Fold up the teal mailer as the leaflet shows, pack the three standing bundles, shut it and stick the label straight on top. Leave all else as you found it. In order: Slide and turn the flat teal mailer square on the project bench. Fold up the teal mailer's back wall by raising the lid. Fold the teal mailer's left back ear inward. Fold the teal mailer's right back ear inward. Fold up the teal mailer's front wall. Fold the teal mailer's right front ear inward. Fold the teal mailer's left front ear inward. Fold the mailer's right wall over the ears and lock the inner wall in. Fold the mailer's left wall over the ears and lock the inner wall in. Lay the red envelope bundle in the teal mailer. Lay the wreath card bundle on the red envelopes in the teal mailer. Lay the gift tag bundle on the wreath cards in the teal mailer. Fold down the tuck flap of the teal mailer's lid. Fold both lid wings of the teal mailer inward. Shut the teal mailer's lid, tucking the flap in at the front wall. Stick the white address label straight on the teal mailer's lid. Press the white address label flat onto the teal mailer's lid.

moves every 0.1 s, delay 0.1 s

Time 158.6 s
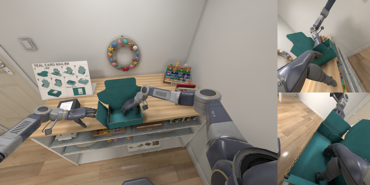C542 R484648356498600500401498490067t516505624i521587626m504587626r487588621l473590609e572576320 L423638335540591513414542472096t523506625i521389622m504387624r487390620l471393601e377587250

L502496508501502500500t495491500i500516502m500513500r500511501l502508505
Rt497509500 L505489518503505501500t498487500i500516501m500512499r500513500l501509505
L507485524504507502500t499488500i500512500m500511500r500511500e509499528
L507484526504508501500t500490500i500510500m500512500r500512500l500507503e511496531
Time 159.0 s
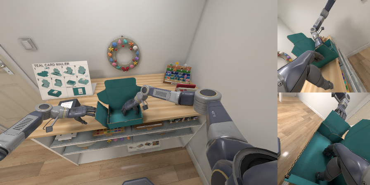C542 R484648356498600500401498490067t515505624i521587626m504587626r487588621l473590609e572576320 L424636339540590514413543476080t515500625i521407626m504404625r488402622l472400605e378586255

Rt497510501 L509486520506506501500t500488500i500512500m500512500r500513500l500510503
L513488512508503502500t500499500i500501500m499500500r500509500l500509502
L516491508508501502500t500487499i500505500m500502500r500507500l500509501
Rt496510500 L517494507508500502500t502472495i499514499m500507499r500505500l500507500
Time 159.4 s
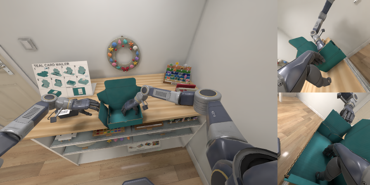C542 R484648356498600500401498490067t516506625i521587626m504587626r487588621l473590609e572576320 L427630347540590519410542488056t515489625i521418626m504417625r488416621l472412609e381585263

L519497507508500501500t504456487i499524496m500513498
L520497507508500501500t503463486i499523494m500515497e500502499
L519498507507499502500t498521504i501491501m500497501
L518501506506499504500
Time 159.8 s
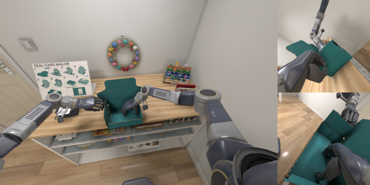C542 R484648356498600500401498490066t515506625i521587626m504587626r487588621l473590609e572576320 L435628351538588529409541493001t518450615i520438622m504429623r488421622l472419609e381586263

L518502505505499504500
L518502505505499504500m500494501
Rt496511500 L518504505505499504500m500496501
L517508505504499504500i499492501e502499505
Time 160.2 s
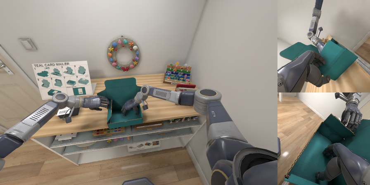C542 R484648356498600500401498490067t515505624i521587626m504587626r487588621l473590609e572576320 L442628353532587537407536495043t515483624i521428625m504422625r488421621l472419609e382587263

L516510505503499504500i499490501m500501500
L515510505504499504500i500490501
L512510503503498505500i500493501
Rt496511500 L509509501502497506500
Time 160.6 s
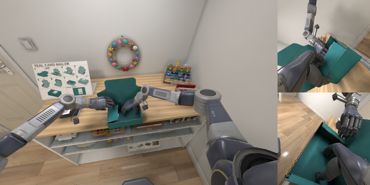C542 R484648356498600500401498490066t515506624i521587626m504587626r487588621l473590609e571576320 L448631355526586543405531496048t515484624i520421625m504421626r488421621l472419609e382587265

L506509500501497507500i501498500
L506509500501497507500i501500500
Rt496511500 L505506500501498505500t500498500i501498500m500501500
Rt496511500 L502503500t501492499i500502499m500502499r500503500l500503500
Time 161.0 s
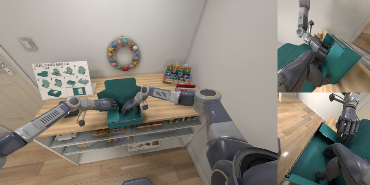C542 R484648356498600500401498490066t515506624i521587626m504587626r487588621l473590609e571576320 L451635355516587546403522492051t515485624i521417626m504421625r488421621l472419609e382584266

Rt496511499 Lt501486498i500505499m500503499
Lt502480497i500509499m500504499
Lt502483498
Lt502483498i500507500m500503500r500502500l500502500
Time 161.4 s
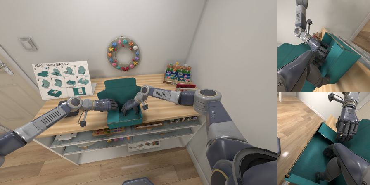C542 R484648356498600500401498490066t515506624i521587626m504587626r487588621l473590609e572576320 L451635355514587547402520491046t514483624i521419625m504424624r488424621l472422609e382583266

Rm500501500 L504506499500499502500t503474494i500510499m500505499
L505515498502497507500t504460486i500517497m500508498e499490504
L505521497503496510500t505461485i500517496m500507498e499484507
Rt496513501 L506523498504496511500t507465487i500515496m500507498r500503500l500503500e501481511
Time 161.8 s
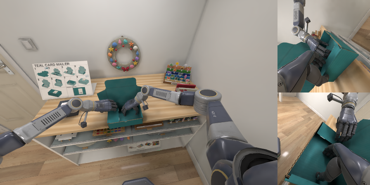C542 R485648356498600500401498490067t515505624i521587626m504587625r487588621l473590609e572576320 L450637356508587549402515488032t512476623i520427625m504430623r488426622l472424609e381581267

L508522499505497509500t508476492i500508498m500503500r500504500l500504500e503481513
L508519499505498507500t507486497i500499501m500499501e505483514
L504517499506498506500t506495500i500496502m500496502e504484511
Rt501514501 L502514499506498504500t504500501i500496501m500496501e506483513
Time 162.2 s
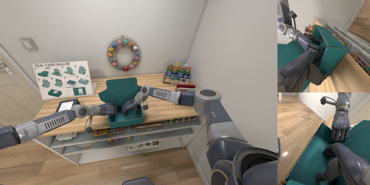C542 R485648356498600500401498490067t511505624i521587626m504588625r487588621l473590609e572576320 L449644355492582556402502483018t511466621i520432623m504435623r488429621l472427609e381571271

Rt503513501 L502508498505500502500t503502501i501497500m500497501e505484510
Rt505512501 Lt501503501i501497500m500498501
Rt505512500 Lt500500501i501501501m500501501r500504500l500504500
Rt506512500 Lt500500501i500501501m500501501
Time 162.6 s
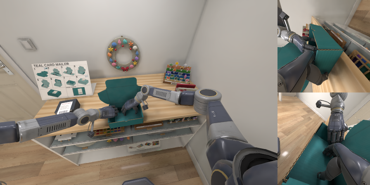C542 R484648356498600501401498490065t510507625i521587626m504588625r487588621l473590609e571576320 L450647355489577562402500482029t513472623i521426625m504430625r488430621l472428609e383565274

L500501500r500503500
Rt507511500 Lt501501500
Rt508511500
Rt508511500 Lt502491498i500505499m500503499
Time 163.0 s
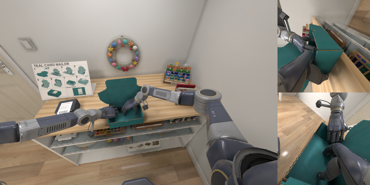C542 R484648356498600501401498489065t511507624i521587626m504588625r487588621l473590609e571576320 L450647354489578562402500482029t513472624i521426625m504430625r488433621l472431609e383565274

Rt509511500 L499500499t504476492i500513497m500507498e498506496
Rt509511500 L499499498t505464483i500521494m500511496e497509494
Rt509511500 L499498498t504473489i499517496m500510497e497508494
Rt510511501 L499497499t503476490i499515496e497507494
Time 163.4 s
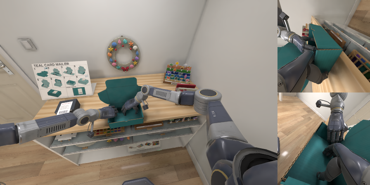C542 R485648356498600501401498489066t512507624i521587626m504588625r487588621l473590609e572576319 L449647354488578562402500482021t515467623i521429625m504432625r488433621l472432609e382567272

L499496499t503474488i499516495m501509497e498507495
L499496499t502479490i500512496m501507497e497505494
L499496500t503476489i500512496m500507497e498506495
Rt510512500 L500496500t503475487i500513496m500508497e498506495
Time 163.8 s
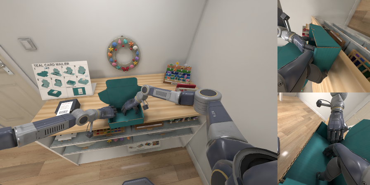C542 R485648356497600501401498489066t513506624i521587626m504587625r487588621l473590609e572576319 L448646353488578562402500482011t515461621i521434624m505436624r488433621l472432609e380571268

Rm499500500 L501495500t503474487i499514496m500509497e499502498
Rt511512500i501501499 Lt504472485i499517494m500513496r500502500l500502500e500500500
L504495499t503472485i499514495r500506500l500505500
L503495499i499514495m500511496l500506500
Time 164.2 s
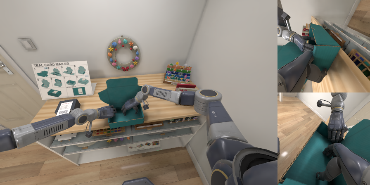C542 R485648356497600501401497489066t514506624i521587625m504587625r487588621l473590609e572576319 L447646354488578562402500482004t516458620i521439623m504439623r488434621l472432609e380572268

Lt504470484i500514495m501512496r500505500
L503496500501500499500i500515494r500506498l501503500
Rt511513500i500500501 Lt504469483i500516494m501513495
Lm500513494r501506498l500502500
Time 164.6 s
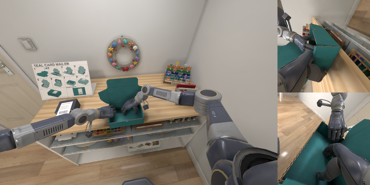C542 R485648356497600501401497488067t514506624i522588625m504587625r487588621l473590609e572576319 L447645353488578562402500482003t516458622i521440623m505440624r487439622l472438609e380572267

Rt512513500
Ri499499500
L503499500502499501500t502473486i499511496m501509496r500504498l501502500e501503501
L505502501504498503500t500481492i499507498m501507498r500503499e502509501
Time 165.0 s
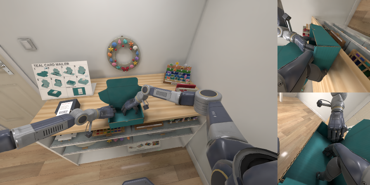C542 R485648356496600501401496488067t514506624i522588626m504588625r487588621l473590609e572576319 L448645353489578562402500482003t516459622i522441623m504440624r488440622l472439609e380572267

L508505501506498503500t499488496i499503500m501505499r500502499e502524495
L509505502507498504500t498494498i499499500m500503499r500501500e504542487
L508504502508496505500t498496499i500496501m500501499r500499500e508555480
L507506502510494506500t498496499i500495501r500499500
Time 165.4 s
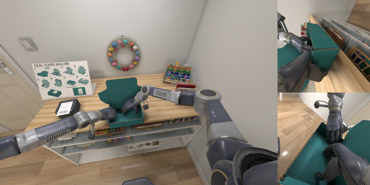C542 R485648357498600501401498489066t514506624i521587625m503588625r487588621l473590609e572576319 L449647354482572567402496479006t514462623i521441624m504442625r488441621l473441609e381582264

Rt512513500 L505506502510495506500t499497499i500497501m500499500l499499500
L503506501509498504500t502496499
L504508501508499504500t502497499i500499500r500499500
Rt513513500 L505510500508499504500t501498499
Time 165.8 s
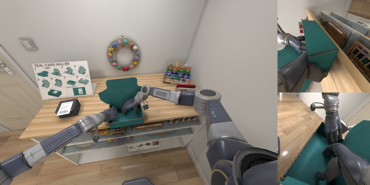C542 R485648357498600501401498489066t514506624i521587625m503588625r487588621l473590609e572576320 L449647355474562574404493472011t514465624i521437625m504441624r488440621l472440609e385599257

L505511500507499503500
L504512500t500498500m500499501r500499501
Lt500498500
Li500499501
